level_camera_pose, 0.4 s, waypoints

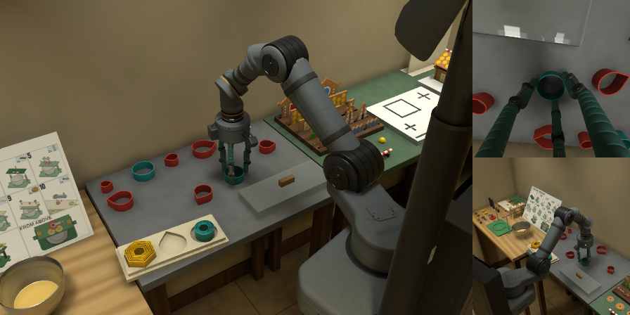R -26 917 1130, 0 100 -1, -15 -1 -99, 62. Base. Camera 944, -1 61 80, 100 2 0
R493729533500600499485499401062 B500500500

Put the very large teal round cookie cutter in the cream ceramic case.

R493727533500600499485499401058
